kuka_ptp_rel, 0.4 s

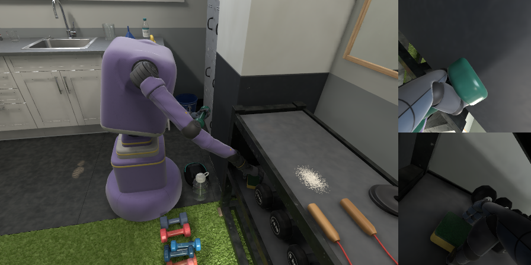R joints 55 33 -73 39 8 -21 90, 648 -438 500, 18 2 -98, 87 -47 15, 73, tips 17 -4 105, 26 85 106, 7 85 106. L joints 24 18 -68 83 64 48 135, 476 22 701, 54 -30 78, -69 37 62, 0, tips 17 -40 103, 26 -43 105, 7 -43 105. Torso joints 197. Camera 178 -1210 1380, 16 81 -56, 98 -18 2

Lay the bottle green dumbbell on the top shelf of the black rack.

R: PTP_REL {A1 -1.89, A2 15.45, A3 -1.45, A4 28.14, A5 5.92, A6 -10.13, A7 0.87}
R: GRIP(50.3)
R: SET_thumb({thumb_x 0.3, thumb_y 13.8, thumb_z 0.2})
R: SET_index({index_x 0.0, index_y -13.0, index_z 0.1})
R: SET_middle({middle_x 0.0, middle_y -13.7, middle_z -0.3})
L: PTP_REL {A1 0.03, A2 -0.06, A3 -0.06, A4 -0.20, A5 -0.06, A6 0.07, A7 0.12}
